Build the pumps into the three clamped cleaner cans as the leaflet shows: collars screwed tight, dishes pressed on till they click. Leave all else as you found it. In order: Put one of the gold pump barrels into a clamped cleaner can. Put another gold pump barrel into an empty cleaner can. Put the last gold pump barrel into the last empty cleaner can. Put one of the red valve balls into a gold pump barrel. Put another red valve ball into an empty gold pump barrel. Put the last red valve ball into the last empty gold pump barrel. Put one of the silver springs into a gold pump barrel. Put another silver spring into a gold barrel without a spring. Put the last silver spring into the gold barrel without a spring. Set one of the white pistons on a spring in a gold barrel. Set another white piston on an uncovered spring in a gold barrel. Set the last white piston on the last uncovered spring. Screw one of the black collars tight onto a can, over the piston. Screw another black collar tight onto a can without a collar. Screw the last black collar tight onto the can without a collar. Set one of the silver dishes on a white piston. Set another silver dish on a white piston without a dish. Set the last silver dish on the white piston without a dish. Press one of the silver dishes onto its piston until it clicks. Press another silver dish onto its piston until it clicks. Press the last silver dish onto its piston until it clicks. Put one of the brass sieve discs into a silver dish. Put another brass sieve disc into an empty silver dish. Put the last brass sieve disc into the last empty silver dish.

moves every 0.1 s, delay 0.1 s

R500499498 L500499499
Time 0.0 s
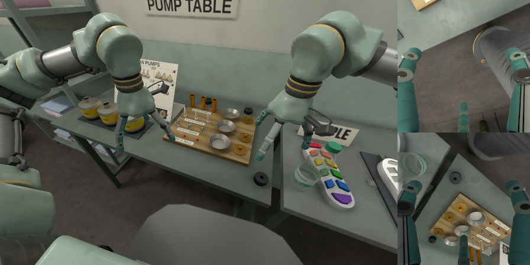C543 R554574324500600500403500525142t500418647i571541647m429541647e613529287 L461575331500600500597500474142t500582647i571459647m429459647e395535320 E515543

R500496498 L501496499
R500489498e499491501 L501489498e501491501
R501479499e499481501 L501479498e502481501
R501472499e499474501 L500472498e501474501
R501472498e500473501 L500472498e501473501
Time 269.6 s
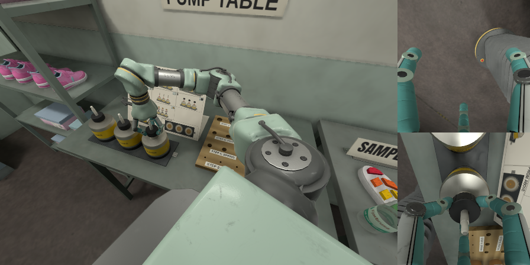C547 R451609356500600500586500551043t500472646i526515645m474516645e520564366 L386593203500600500536500593142t500582647i571459647m429459647e393548135 E450548

R501501502500569500500e499500500
R501501502501569500500
R502501502501569500500e500500500
R502501502500569500500e500500500
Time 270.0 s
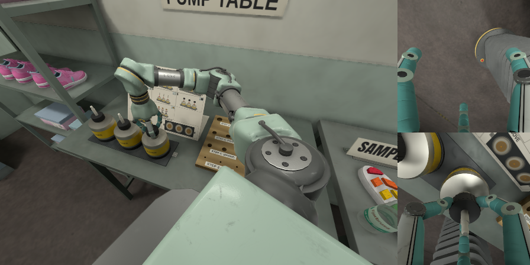C547 R451609356500600500597500476043t500473646i526516645m474516645e520564366 L386592203500600500536500593142t500582647i571459647m429459647e393548135 E450548

R502501502500568500500
R502501501500568500500e500500500
R503501501500569500500e500500500
R503501501500569500500e500499500
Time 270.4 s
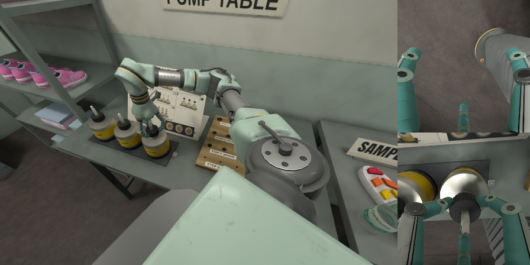C547 R452609356500600500552500415043t500473646i527515645m475516645e520565366 L386592203500600500536500593142t500582647i571459647m429459647e393548135 E450548

R503501501500569500500
R503501500500569500500e498503499
R503501500500569500500e500501500
R503501500500569500500i459478471m539476471e499499500
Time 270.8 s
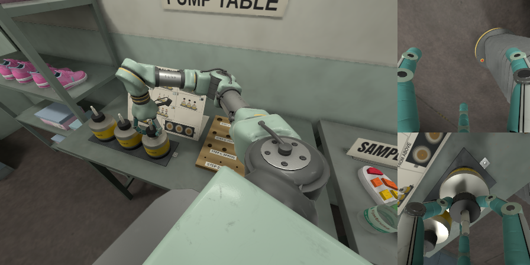C547 R452610356500600500477500403043t500472646i527515645m475516645e520565366 L386593203500600500536500593142t500582647i571459647m429459647e393548134 E450548

R503501499500569500500e500501500
R503501499500569500500e500500500
R502501499500569500500
R502501499500568500500
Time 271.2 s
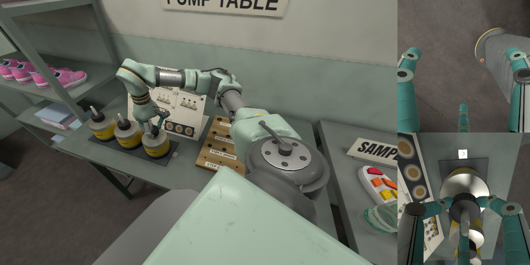C547 R452610356500600500415500447043t500473646i526516645m474515645e521565366 L386593203500600500536500593142t500582647i571459647m429459647e393548134 E450548

R502501499500568500500
R501501499500565500500
R501501499500547500500
R501501499500527500500
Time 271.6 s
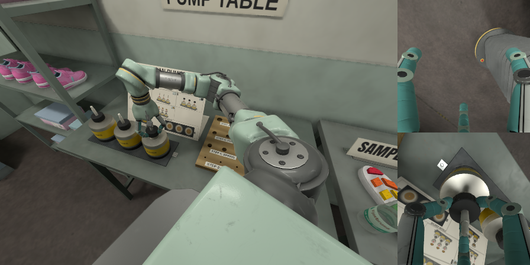C547 R452610356500600500402500519043t500472646i526516645m474515645e520568366 L386593203500600500536500593142t500582647i571459647m429459647e393548134 E450548

hold
hold
Ri460477472m540477471
hold
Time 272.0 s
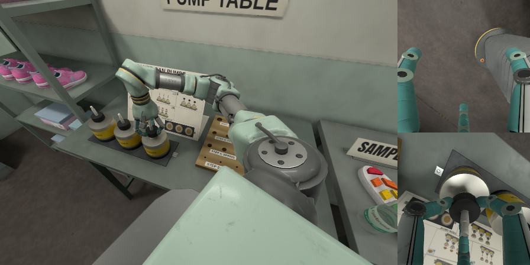C547 R452610356500600500406500534043t500472646i526516645m474515645e519570365 L386593203500600500536500593142t500582647i571459647m429459647e393548134 E450548

R501501500500498500500t500517493i477487489m523487489
R500501500500497500500t500499500i499500500m501500500
R500501501500494500500t500499500i501501500m499501500
R500501501500491500500t500498500i502501500m498501500
R500501501500483500500t500498500i503501500m498502500
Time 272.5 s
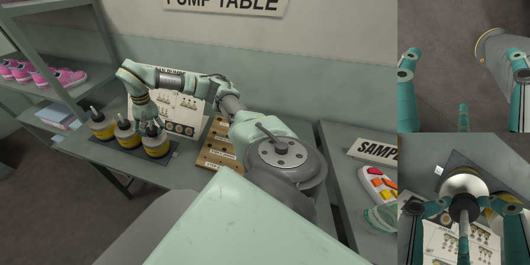C547 R452610356500600500405500531047t500470646i527517646m472516646e519570365 L386593203500600500536500593142t500582647i571459647m429459647e393548135 E450548

R501500500500473500500t500494500i505502500m496503500
R501498500500459500500t500493500i505502500
R501498500500446500500t500493501i503501501m497502501
R501498499500435500500t500497501
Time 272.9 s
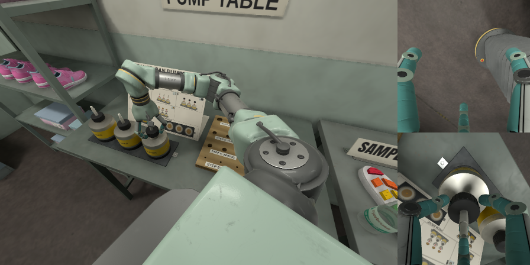C547 R452610356500600500400500498058t500463646i532519646m468518646e520568365 L386593203500600500536500593142t500582647i571459647m429459647e393548134 E450548

R502498499500430500500i501500501
R502498500500428500500t500501500
R502499500500428500500
R501499500499428500500
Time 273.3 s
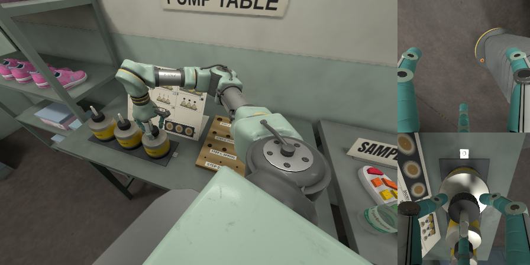C547 R452610356500600501431501427061t500461647i533519647m467519647e521562367 L386593203500600500536500593142t500582647i571459647m429459647e393548134 E450548

R501499500499428500500
R501499500500427500500
R501499500500427500500
R501499499500427500500
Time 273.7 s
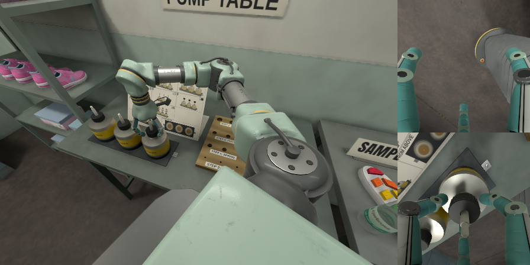C547 R452610356500600500507500400060t500462647i533519647m467519647e521557367 L386593203500600500536500593142t500582647i571459647m429459647e393548134 E450548

R501498499500428500500
R501498499500428500500
R502499500500427500500
R502499500500427500500
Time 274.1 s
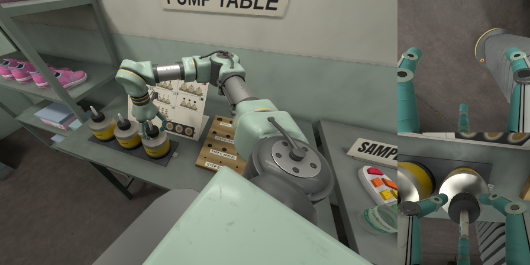C547 R452610356500600500578500438060t500462647i533519647m467519647e521551367 L386593203500600500536500593142t500582647i571459647m429459647e393548134 E450548

R502499500500427500500
R501498500500428500500
R501499500500428500500
R501499499500427500500
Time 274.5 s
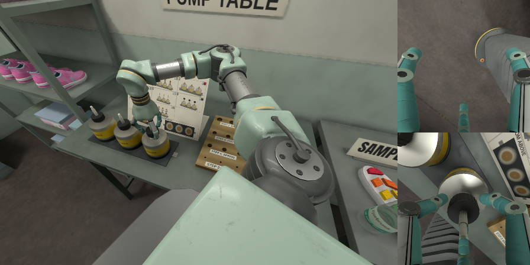C547 R452610356500600501599500516060t500462647i533519647m467519647e522547367 L386593203500600500536500593142t500582647i571459647m429459647e393548134 E450548

R501499499499427500500
R501499499500427500500
R501498500500428500500
R502499500500428500500
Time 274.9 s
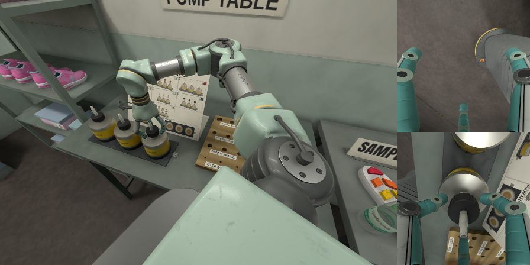C547 R452610356500600500554500584060t500462647i533519647m467519647e521543367 L386593203500600500536500593142t500582647i571459647m429459647e393548134 E450548

R502498500500427500500
R501499500500427500500
R501499500500427500500
R501499500500440499500
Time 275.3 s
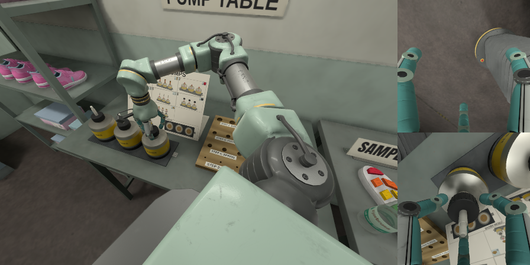C547 R452610356500600500475500597060t500462647i533519647m467519647e521539367 L386593203500600500536500593142t500582647i571459647m429459647e393548134 E450548

R501499500500462500500
hold
R502499499500495500500
hold
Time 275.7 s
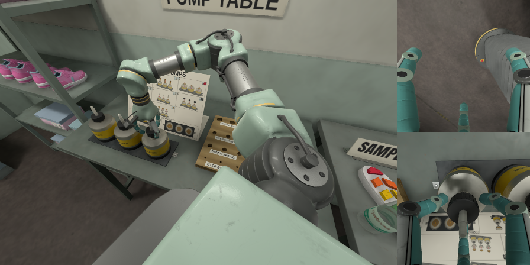C547 R452610356500600500436500577060t500462647i533519647m467519647e521537366 L386593203500600500536500593142t500582647i571459647m429459647e393548134 E450548

hold
R501499500500502500500t500505500i496498500m504498500
R501499500500504500500i495497500m505497500
R501499500500507500500t500505500
R501499500500512500500t500505500i495497500m505497500
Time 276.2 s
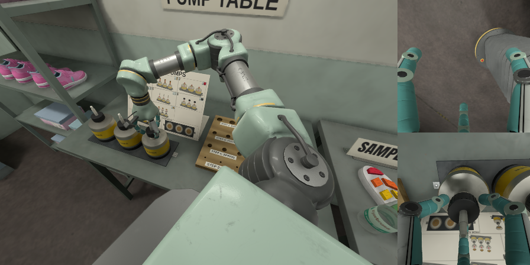C547 R452610356500600500437500578054t500465647i531518647m470518647e520537366 L386593203500600500536500593142t500582647i571459647m429459647e393548134 E450548

R501499500500521500500t500505500i495497500m505497500
R501499500500533500500t500501500i495497500
R501499500500546500500t500508497i490495496m509494496
R501499500500557501500t500522491i473485487m525485487
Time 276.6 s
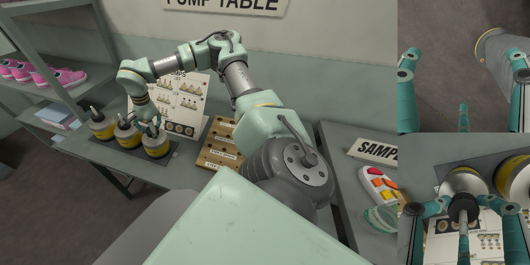C547 R452610356501600500455500589048t500468647i528516647m473516647e520538366 L386593203500600500536500593142t500582647i571459647m429459647e393548134 E450548

R501499499500564501500t500534483i461478473m538477473
R501499499500567501500t500536480i459477469m541476469
R501499499500568500500t500535481
R501498500500568500500
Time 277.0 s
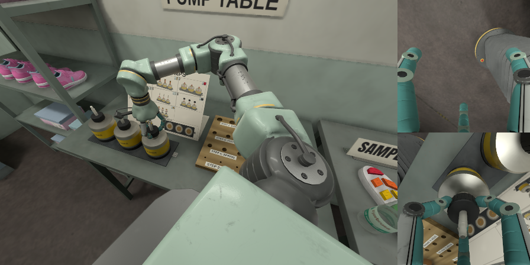C547 R452611356500600500521500598043t500470646i525515646m474515646e521541367 L386593203500600500536500593142t500582647i571459647m429459647e393548134 E450548

R501498500501569500500i460476470m540476470
R501498500501569500500
R501498500501568500500
R501498500500568501500
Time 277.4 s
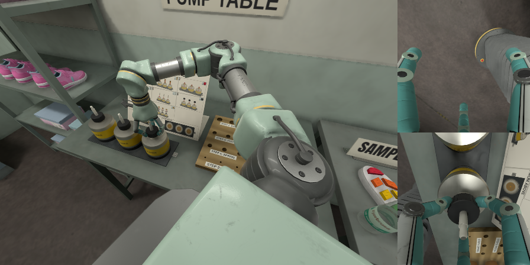C547 R452611356501600500584499555043t500470646i525515646m474515646e521544367 L386593203500600500536500593142t500582647i571459647m429459647e393548134 E450548

R501498500500568501500
R501498500500568501500
R501498500500568500500
R501498500500568500500e497517499
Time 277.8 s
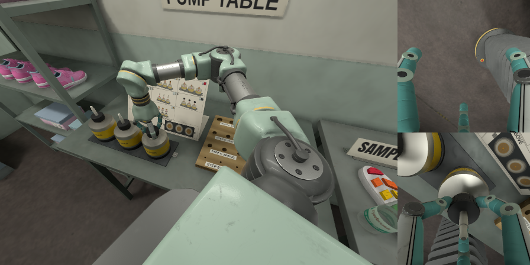C547 R452611356500600500598500481043t500471646i525515646m474515646e522548367 L386593203500600500536500593142t500582647i571459647m429459647e393548134 E450548

R501498500501569500500
R501498500501569500500
R501498500501568500500
R501498500500568500500
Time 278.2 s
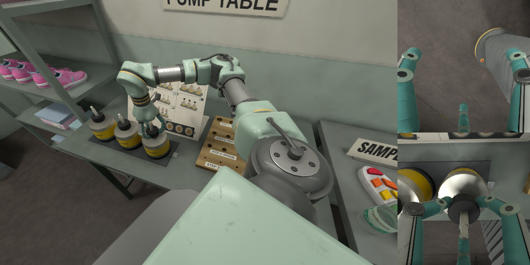C547 R452611356500600500556500417043t500471646i525515646m474515646e522554367 L386593203500600500536500593142t500582647i571459647m429459647e393548134 E450548

R501498500500568500500
R501498500500568500500
R501498500501568500500
R501498500501568500500
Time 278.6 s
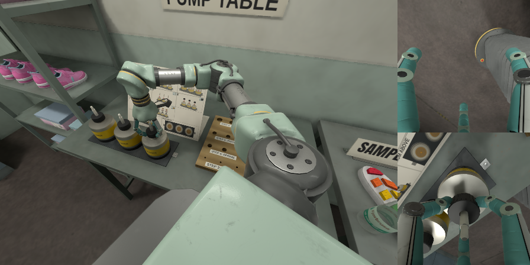C547 R452612356500600500482500402043t500471646i525515646m474515646e521559367 L386593203500600500536500593142t500582647i571459647m429459647e393548134 E450548

R501498500501568500500
R501498500500568500500
R501498500500568500500
R501498500500565500500
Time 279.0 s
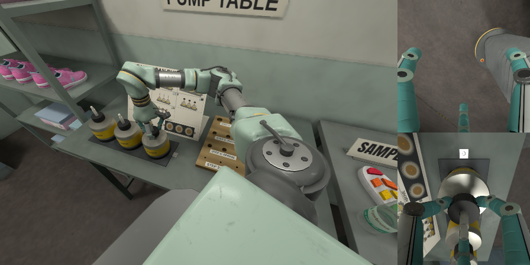C547 R452612356500600500418500443043t500470646i525515646m475515646e521564366 L386593203500600500536500593142t500582647i571459647m429459647e393548134 E450548

R501498500500547500500
hold
hold
hold
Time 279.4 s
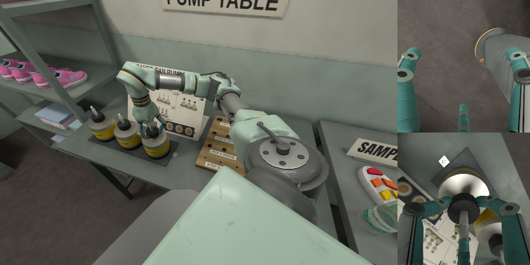C547 R452612356500600500400500498043t500470646i526515646m475515646e520568365 L386593203500600500536500593142t500582647i571459647m429459647e393548134 E450548

hold
R501498500500498500500t500526488i468480480m532481480
R501498500500496500500t500509497i488492496m512493496
R501498500500492500500t500499500i501500500m499500500
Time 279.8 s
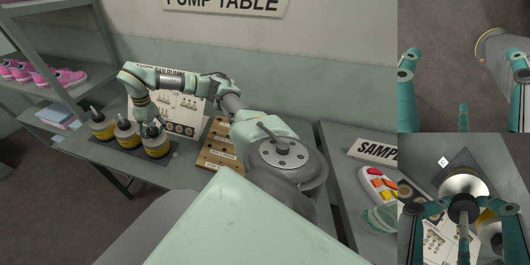C547 R452612356500600500400500499044t500470646i526515646m474515646e520568365 L386593203500600500536500593142t500582647i571459647m429459647e393548134 E450548

R502498500500488500500t500498500i502501500m499501500
R502498500500478500500t500498500i502502500m498502500
R502499500500467500500t500497500i503502500m497502500
R501499500500453500500t500495500i505503500m495504500
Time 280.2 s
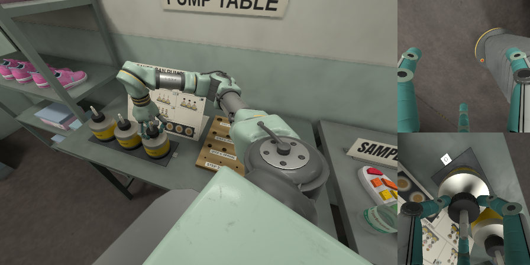C547 R452611356500600500401500483050t500467646i528517647m472516646e520567366 L386593203500600500536500593142t500582647i571459647m429459647e393548134 E450548

R502499499500442500500i505502500
R501499499500435500500i503501500m497502500
R502499499500432500500
R501499499500431500500
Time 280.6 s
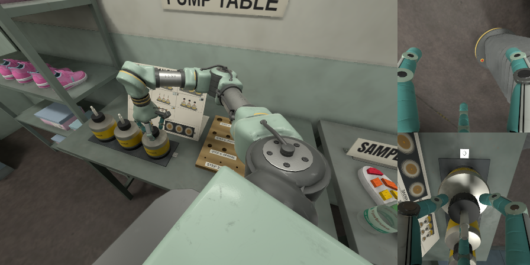C547 R452611356500600500432500427060t500462646i533519647m468519646e521563366 L386593203500600500536500593142t500582647i571459647m429459647e393548134 E450548

R501498500500431500500
R501499500500431500500
R502499500500432500500
R502499500500432500500
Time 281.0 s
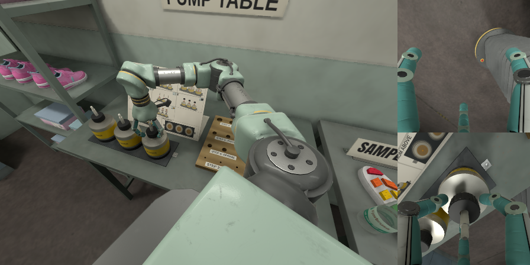C547 R452611356500600500504500400060t500462646i533519647m467519646e521557367 L386593203500600500536500593142t500582647i571459647m429459647e393548134 E450548

R502498499500432500500
R501498499500431500500
R501499500500431500500
R501499500500431500500
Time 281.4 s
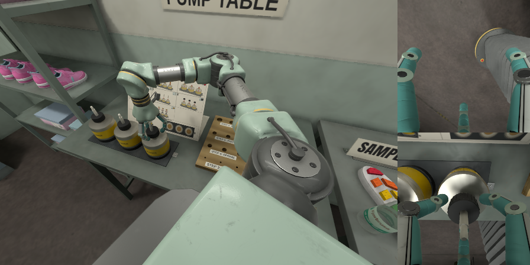C547 R452611356500600500573500432060t500462646i533519647m467519646e522552367 L386593203500600500536500593142t500582647i571459647m429459647e393548134 E450548

R501499500500431500500
R501498500500431500500
R501498500500431500500
R502499499500431500500
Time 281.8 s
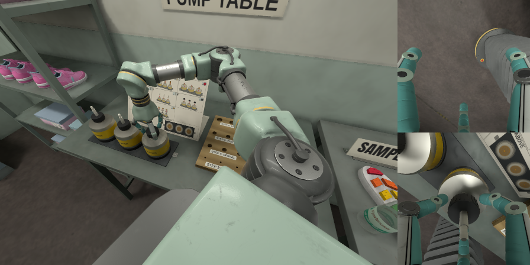C547 R452611356500600500600500505060t500462646i533519647m467519646e521548367 L386593203500600500536500593142t500582647i571459647m429459647e393548134 E450548

R502499499500431500500
R502499499499431500500
R501499500500431500500
R501499500500431500500
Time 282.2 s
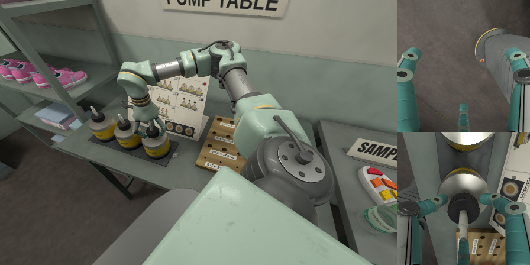C547 R452611356500600500567500574060t500462646i533519647m467519646e521544367 L386593203500600500536500593142t500582647i571459647m429459647e393548134 E450548

R501499500500431500500
R501498500500431500500
R501498500500431500500
R501498500500431500500
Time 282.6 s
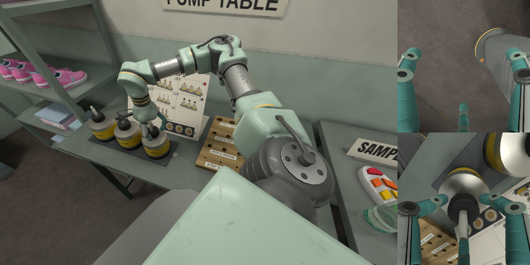C547 R452611356500600500495500600060t500462646i533519647m467519646e521540367 L386593203500600500536500593142t500582647i571459647m429459647e393548134 E450548

R502499499500435499500
R501499499500453499500
hold
R501499500
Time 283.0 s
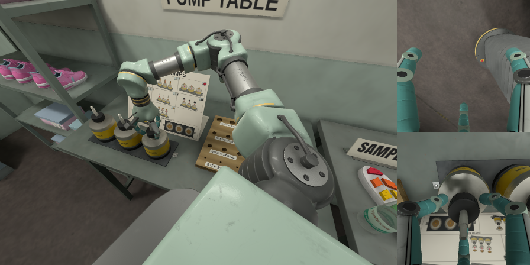C547 R452611356501600501434500575060t500462646i533519647m467519646e520537366 L386593203500600500536500593142t500582647i571459647m429459647e393548134 E450548

hold
hold
hold
R502499500500502501500t500504500i495497499m504497500
R501499500500504501500i495497499
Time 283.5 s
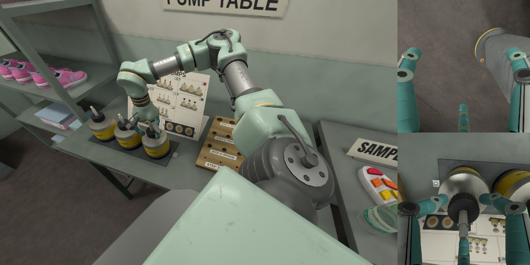C547 R452611356501600500431500572060t500462646i533519647m467519646e520537366 L386593203500600500536500593142t500582647i571459647m429459647e393548134 E450548

R501499499500507500500i495497500
R501499499500511500500t500504500i496498500m504498500
R501499499500521500500i497498500m504498500
R502499500500532500500t500504500i496498500m504498500
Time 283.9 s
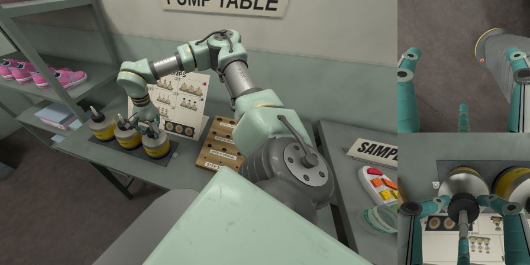C547 R452611356500600500436500577050t500467646i528516646m472516646e520537366 L386593203500600500536500593142t500582647i571459647m429459647e393548134 E450548

R502499500500547500500t500505499i493496498m507496498
R502500500500558500500t500519493i476487488m523485488
R501500500500565501500t500530485i462479475m536477475
R501499500500568501500t500534482i458477470m539475471
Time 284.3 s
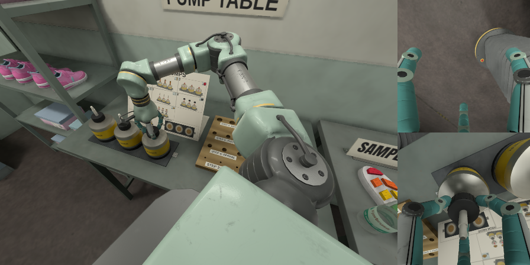C547 R452611356501600500477500597045t500469646i527514646m474516646e520539367 L386593203500600500536500593142t500582647i571459647m429459647e393548134 E450548

R501499500500569500500i459478471
R501498500500569500500i460478471
R501498500500569500500
R501498499501569500500
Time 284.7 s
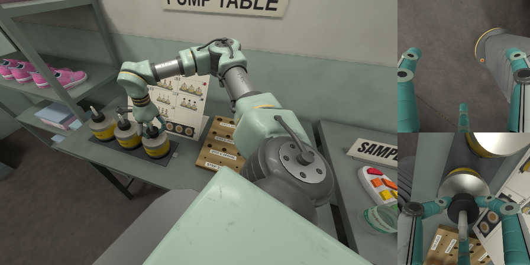C547 R452612356501600500552500586043t500470645i525514646m475515645e521543367 L386593203500600500536500593142t500582647i571459647m429459647e393548134 E450548

R501498499501569500500
R501498499501569500500
R501498500500569501500
R501498500500569501500
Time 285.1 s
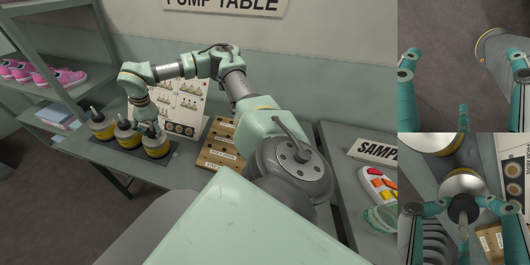C547 R452612356501600500597499524043t500470645i525515646m475515645e521546367 L386593203500600500536500593142t500582647i571459647m429459647e393548134 E450548

R501498500500569500500
R501498500501569500500e497516500 Le498501502
R501498500501569500500
R501498500501569500500
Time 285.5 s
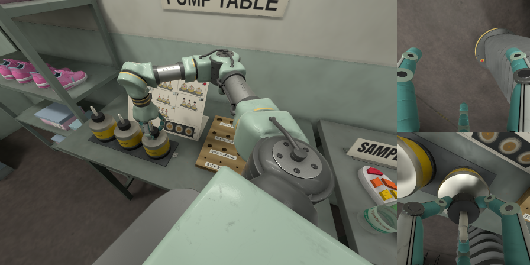C547 R452612356500600500585500448043t500470645i525515646m475515645e522551367 L386593203500600500536500593142t500582647i571459647m429459647e393548134 E450548

R501498500500569500500
R501498500500569500500
R501498500500569500500
R501499500501569500500
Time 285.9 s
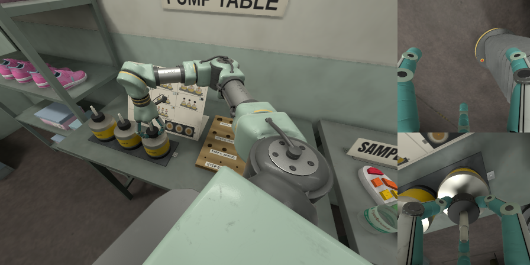C547 R452612356500600500523500403043t500470645i525515646m475515645e522556367 L386593203500600500536500593142t500582647i571459647m429459647e393548134 E450548

R501498500501569500500
R501498500501569500500
R501498500500569500500
R501498500500569500500
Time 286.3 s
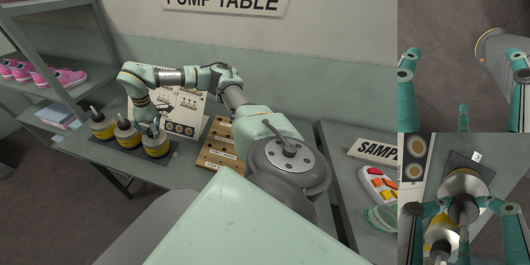C547 R452612356500600500448501415043t500470645i525515646m475516645e521561367 L386593203500600500536500593142t500582647i571459647m429459647e393548134 E450548

R501498500500569500500
R501498500500566500500
R501498500500548500500
hold
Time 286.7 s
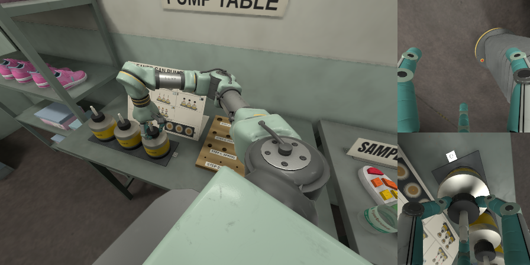C547 R452612356500600500403500477043t500470645i525514646m475515645e520566366 L386593203500600500536500593142t500582647i571459647m429459647e393548134 E450548

hold
hold
hold
R502498500500498500500t500525488i468483481m531480481
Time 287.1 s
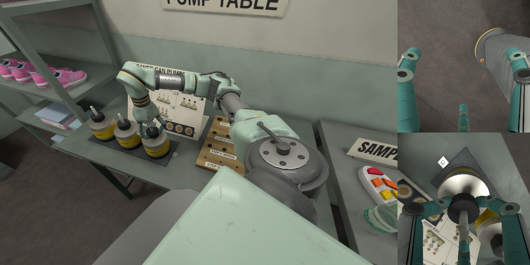C547 R452612356500600500400500499043t500470645i525514646m475515645e520568366 L386593203500600500536500593142t500582647i571459647m429459647e393548134 E450548

R502498500500496500500t500509497i488493496m512492496
R502498500500493500500t500499500i501500500m500501500
R502498500500489500500t500498500i502501500m499501500
R502499500500479500500t500497500i502501500m498502500
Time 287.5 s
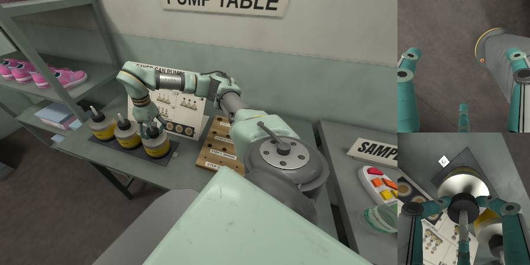C547 R452612356500600500400500494046t500468646i527515646m473516646e520567366 L386593203500600500536500593142t500582647i571459647m429459647e393548134 E450548

R501499500500467500500t500497500i503501500m497502500
R501499500500453500500t500495500i505502500m495503500
R501499500500442500500t500497501i506502500m496502500
R501499500500435500500t500498501i503502500
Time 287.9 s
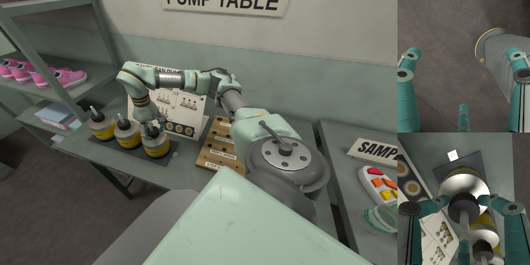C547 R452612356500600500410500456055t500464646i531517646m470518646e521565366 L386593203500600500536500593142t500582647i571459647m429459647e393548134 E450548

R501499499500432500500
R502499499500431500500t500499500
R502499500500431500500
R502499500500431500500
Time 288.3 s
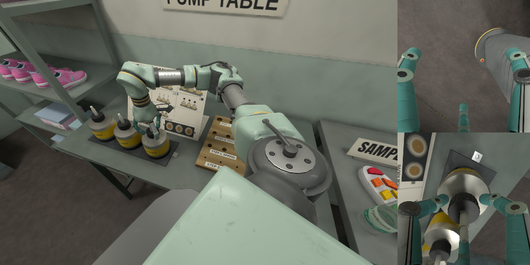C547 R452612356500600500466500406059t500463647i533519646m468519646e521559367 L386593203500600500536500593142t500582647i571459647m429459647e393548134 E450548

R501499500500431500500
R501499500500431500500
R501498500500431500500
R501498500500431500500
